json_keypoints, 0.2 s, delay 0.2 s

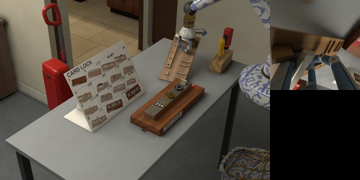R 542 117 136, 1 1 -100, -2 100 1, 1, tips 0 -8 140, -5 2 137, -10 -6 139. Base. Camera -382 1779 1151, 51 -65 -56, -79 -61 0
{"arm": {"points": [540.9, 115.4, 256.4, 542.3, 106.9, 136.3, 541.8, 127.4, 136.6], "thumb": [0.0, -7.9, 139.9], "index": [-4.7, 2.5, 136.9], "middle": [-9.7, -6.3, 138.6]}, "base": [0.0, 0.0, 0.000]}

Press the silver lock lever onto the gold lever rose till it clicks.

{"arm": {"points": [540.5, 120.7, 252.7, 541.9, 102.8, 132.6, 541.3, 139.5, 132.7], "thumb": [0.0, 8.1, 130.3], "index": [-19.8, -11.3, 120.3], "middle": [15.9, -9.1, 121.7]}, "base": [0.1, 0.3, -0.001]}
